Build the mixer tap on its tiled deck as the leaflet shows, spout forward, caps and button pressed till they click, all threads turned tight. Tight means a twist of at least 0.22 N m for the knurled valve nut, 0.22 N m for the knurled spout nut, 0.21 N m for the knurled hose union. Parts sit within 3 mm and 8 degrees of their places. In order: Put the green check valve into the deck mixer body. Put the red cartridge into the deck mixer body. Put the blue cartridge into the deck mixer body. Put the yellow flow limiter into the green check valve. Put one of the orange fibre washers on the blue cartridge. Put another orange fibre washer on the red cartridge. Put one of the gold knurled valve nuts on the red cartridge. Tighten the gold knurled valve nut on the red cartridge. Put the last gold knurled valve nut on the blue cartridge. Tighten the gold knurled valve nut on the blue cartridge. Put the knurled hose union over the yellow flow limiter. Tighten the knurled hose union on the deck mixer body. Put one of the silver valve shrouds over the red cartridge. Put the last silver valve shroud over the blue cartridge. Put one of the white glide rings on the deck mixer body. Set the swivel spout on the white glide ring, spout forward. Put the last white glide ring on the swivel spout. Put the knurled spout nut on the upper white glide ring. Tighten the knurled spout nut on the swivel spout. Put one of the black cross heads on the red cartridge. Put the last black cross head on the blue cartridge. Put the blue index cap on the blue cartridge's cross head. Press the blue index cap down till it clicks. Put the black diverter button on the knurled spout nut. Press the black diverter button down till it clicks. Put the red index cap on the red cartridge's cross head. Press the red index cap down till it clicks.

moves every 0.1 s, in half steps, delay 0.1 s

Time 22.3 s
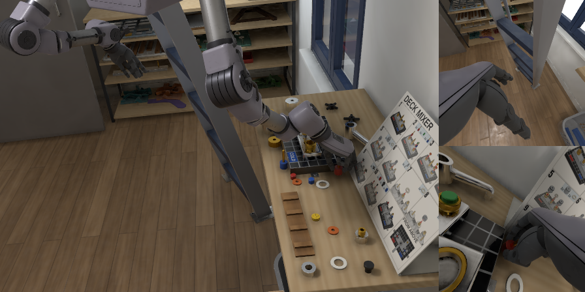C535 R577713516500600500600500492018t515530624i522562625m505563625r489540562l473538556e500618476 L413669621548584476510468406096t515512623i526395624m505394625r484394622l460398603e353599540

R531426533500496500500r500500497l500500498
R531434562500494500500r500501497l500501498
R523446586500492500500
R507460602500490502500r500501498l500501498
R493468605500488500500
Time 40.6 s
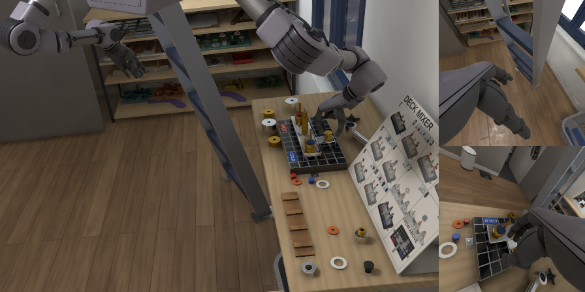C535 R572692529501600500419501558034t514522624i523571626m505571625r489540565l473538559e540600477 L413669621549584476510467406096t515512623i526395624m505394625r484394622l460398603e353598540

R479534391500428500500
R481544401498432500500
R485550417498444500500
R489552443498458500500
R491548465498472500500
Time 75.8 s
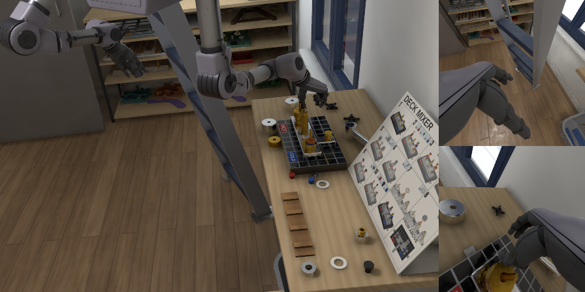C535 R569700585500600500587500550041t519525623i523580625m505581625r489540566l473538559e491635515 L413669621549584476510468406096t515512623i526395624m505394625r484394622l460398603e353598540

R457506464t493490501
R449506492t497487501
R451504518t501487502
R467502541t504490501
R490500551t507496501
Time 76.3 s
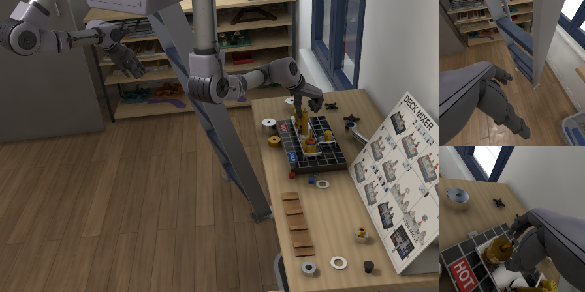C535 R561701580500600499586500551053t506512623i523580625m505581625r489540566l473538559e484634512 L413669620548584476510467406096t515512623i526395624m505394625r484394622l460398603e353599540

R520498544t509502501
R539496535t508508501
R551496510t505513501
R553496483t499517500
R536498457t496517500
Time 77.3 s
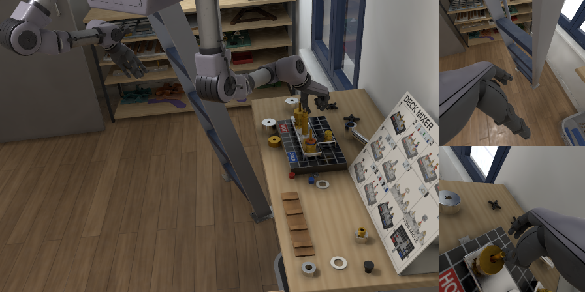C535 R565700579501600500586500551035t512531622i523580625m505581625r489540566l473538559e486634510 L413669621549584476509467406096t515512623i526395624m505394625r484394622l460398603e353599540

R461506539t500480502
R483504556t509487502
R517498561t508497501
R539496557502492500500t510505501
R544498542502456500500t506511501
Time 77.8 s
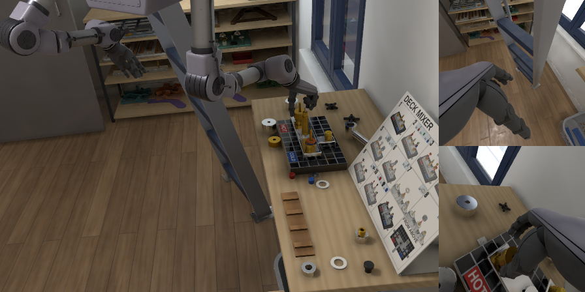C535 R560701589499600500586501551067t513499624i523580625m505581625r489540566l473538559e485636522 L412669621548584476510468406096t515512623i526395624m505394625r484394622l460398603e353599540

R537498515500414498500t503513500
R521500488500392498500t500511500
R506500471500388500500t496507500
R486500459500386500500
R470498452502388502500t496498500
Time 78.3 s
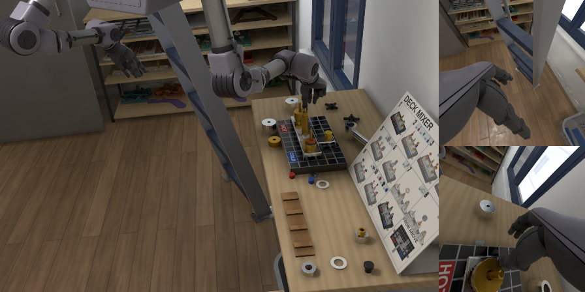C535 R566701591500600499533501594047t519518624i523580625m505581625r489540566l473538559e503634514 L413669621549584476510468406096t515512623i526395624m505394625r484394622l460398603e353598540

R454498450502388502500t498497500
R446496452502388502500t499497500
R461498467500386502500t500497500
R485500485500386504500
R500498500500386504500
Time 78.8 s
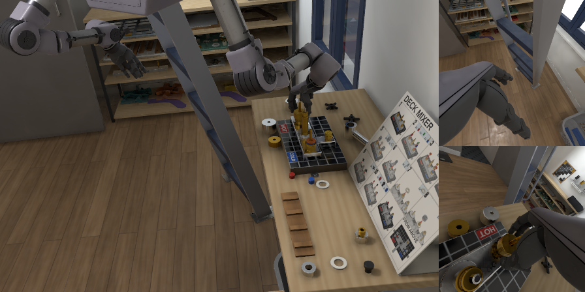C535 R556701579502600499439501579051t515514624i523580625m505581625r489540566l473538559e518630509 L412669621548584476510467406096t515512623i526395624m505394625r484394622l460398603e353599540

R500498500498394502500
R498498500498432502500
R500498500498472502500
R502498498
hold
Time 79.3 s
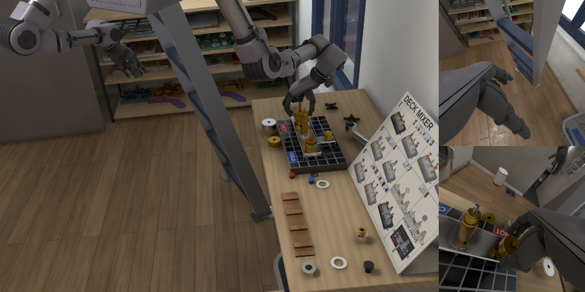C535 R556701579500600500402500520052t515513624i523580625m505581625r489540566l473538559e522630529 L413669621548584476510468406096t515512623i526395624m505394625r484394622l460398603e353599540

R498500502
hold
hold
R498502500
hold
hold
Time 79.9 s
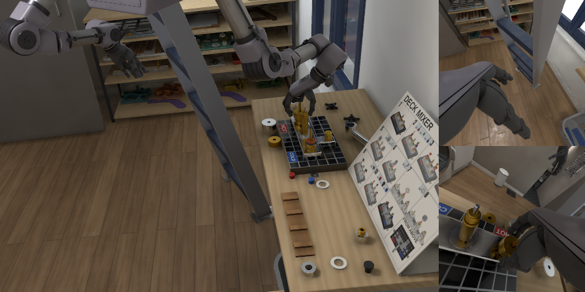C535 R556701579500600500402500520052t515513624i523580625m505581625r489540566l473538559e522630529 L413669621548584476510468406096t515512623i526395624m505394625r484394622l460398603e353599540

hold
R502500500500454500500t500502500i500498500m500498500
R502500500500418500500t500506500i500495500m500494500
R501496506500436500500t500509500i499491500m500491500
R500498498498482500500t500510500i500495500m500495500
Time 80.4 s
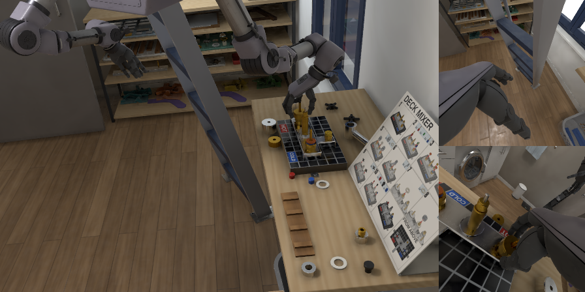C535 R556701579500600501402500482043t515518624i523576626m505575625r489540566l473538559e521630540 L413669621548584476510468406096t515512623i526395624m505394625r484394622l460398603e353599540

R500500496498538500500t500499500i499495500m500495500
R500502498500580498500t500502499i500499499m500498499
R498502498500602500500t501507498i500496499m500495498r500500499l500500499
R500500500502606500500t501513498i500494499m500493498r500500497l500500497
R502498504502608500500t501514498i500494499m500491498
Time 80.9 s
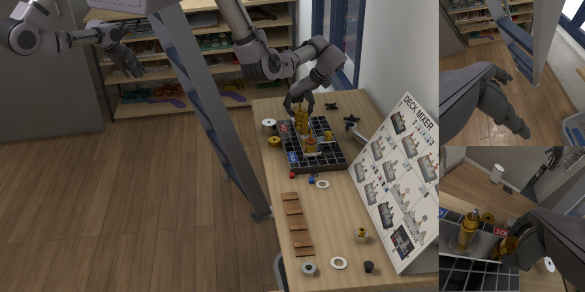C535 R556701579500600499407501536039t515520624i523572625m505575625r489540565l473538559e522630527 L412669621548584476510467406096t515512623i526395624m505394625r484394622l460398603e353599540

R502498502502608500500t501512498i499493499m500491498r500500497
R502498504502610500500r500500497l500500498
R504498504504610498500m500490497l500500498
R504498502502608498500t503511498r500500497l500500498
R504498502502610498500t504511498r500501497l500501498
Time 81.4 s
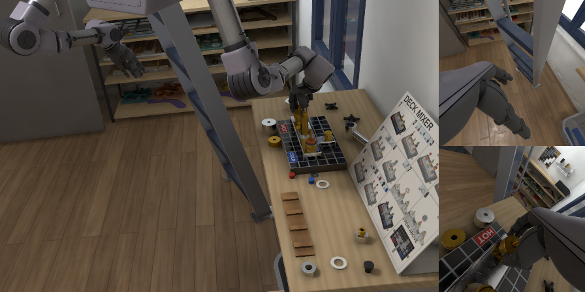C535 R555701579499600499486501599038t512521624i523572625m505575626r489540560l473538555e508630501 L412669621548584476510467406096t515512623i526395624m505394625r484394622l460398603e353599540

R506496501502606496500
R506498499502608496500t504511498r500501497l500501498
R504498498500610498500
R502498498500608498500t505512498i499491498m500492498r500501498l500501498
R498500500500608498500
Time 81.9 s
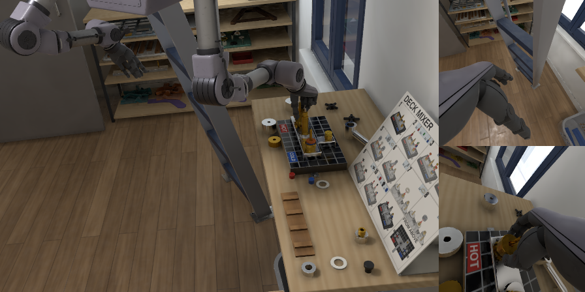C535 R557701579499600500573501568037t512521624i523574626m505572625r488542556l472539552e484633507 L413669621548584476510468406096t515512623i526395624m505394625r484394622l460398603e353599540

R496500502500606498500t507512498i499489498m500496499
R500500502498608498500
R500500504498608498500
R501500506500610498500
R502500504500610500500
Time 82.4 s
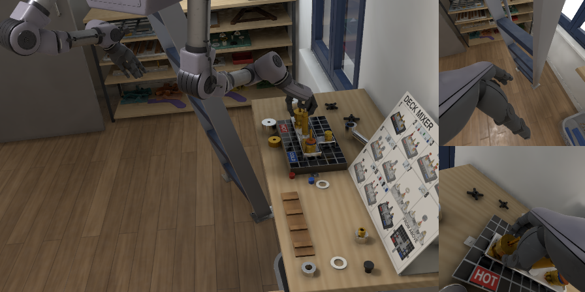C535 R556701579500600501598501481038t512519624i523572625m505572625r488542556l472540551e477635526 L412669621548584476510468406096t515512623i526395624m505394625r484394622l460398603e353599540

R502498500500610500500t508514498i499492498r500501500
R502498500498608500500
R504498502498608500500
R506496503498602500500
R504496500498564500500
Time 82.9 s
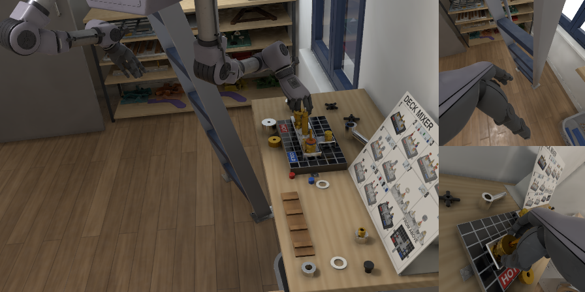C535 R556701580501600501541501409038t515519624i523572625m505572625r488543556l472540551e490634546 L413669621548584476510468406096t515512623i526395624m505394625r484394622l460398603e353599540

R502498498498526502500
R500498496498506502500t502516497i499493499m500493499
hold
R500500498t502520496i499491499m500492498
R500502498500508500500t504531490i499486496m500486495r500499501
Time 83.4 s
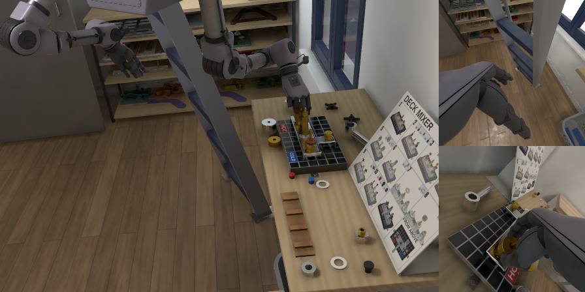C535 R557701580500600500530500405037t516519624i523571625m505572626r488543556l472540551e493634548 L413669621548584476510468406096t515512623i526395624m505394625r484394622l460398603e353599540

R500502498500518500500t504538487i498483495m500483494
R500502496500526502500t505538487i498482495m500482494
R498502496500530502500r500500499
R496502496498540502500t508535488i499484495m500483494
R496502496498550502500t509532490i499487496m500485495
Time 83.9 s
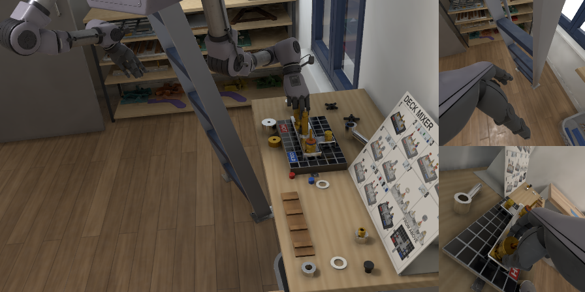C535 R557701580501600501512501401036t512520624i522569625m505572625r488542556l472540551e497633550 L413669621549584476510468406096t515512623i526395624m505394625r484394622l460398603e353599540

R496502496500560502500t510527493i499489497m500487496
R496502496500560502500t510524494i499491498m500488497
R494502499500540502500t512523495i499493498m500489497
R494502499500518502500t512522495m500490497
Rt511520496i499493499
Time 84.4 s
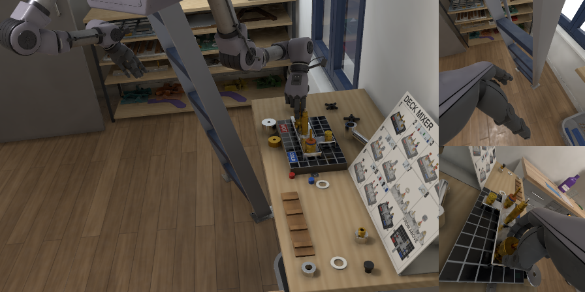C535 R558701579501600500472500404036t515520624i522568625m505572626r488543555l472540551e506631553 L413669621549584476510468406096t515512623i526395624m505394625r484394622l460398603e353598540

Rt503522495i499493499m500489497
Rt501519496m500491498
R492500501500498500500t500506499i500498499m500497499
R492500501500494500500t500499500i500501500m500501500
R492500503500488502500
R494500503502480502500t499500500i500501500m500501500
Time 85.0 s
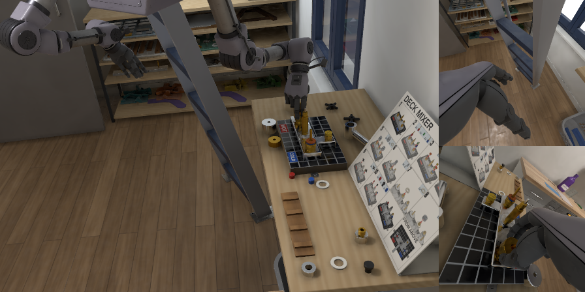C535 R557701579501600499473500404038t519518625i522569625m505572626r488543555l472540551e505631553 L413669621548584476510468406096t515512623i526395624m505394625r484394622l460398603e353599540

R496502502502450502500t499500500i500501500m500502500
R498502502500418500500t499498500i500502500m500503500
R498502502500400500500t498495500i501508500m500506500r500499503l500499502
R498500502500404500500t496496500r500498506l500499504
R500498500500436498500t497498500r500497507l500499504
